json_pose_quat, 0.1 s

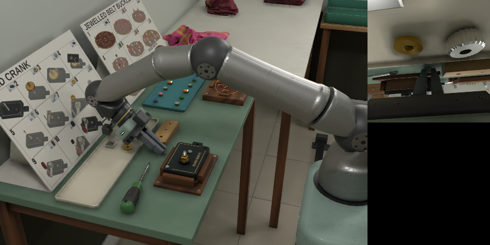R 539 15 16, -77 0 -64, 0 -100 0, 8. Camera 129 976 729, 28 -81 -52, -95 -32 -1
{"arm": {"position": [0.539, 0.015, 0.016], "rotation": [0.000, 0.906, -0.001, -0.424], "gripper": 0.008}}

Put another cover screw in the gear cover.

{"arm": {"position": [0.539, 0.015, 0.023], "gripper": 0.000}}
